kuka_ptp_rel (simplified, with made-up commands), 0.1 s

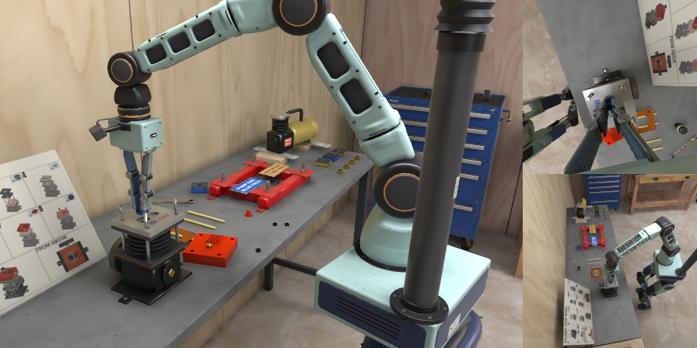R joints -29 28 0 87 0 65 107, 496 257 214, 0 0 -100, 98 21 0, 10. Torso joints 396. Base. Camera -294 757 605, 63 -70 -34, -74 -67 2

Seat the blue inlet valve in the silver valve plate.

PTP_REL {A1 0.01, A2 0.09, A3 -0.01, A4 0.18, A5 0.01, A6 -0.26, A7 -0.02}
GRIP(1.1)
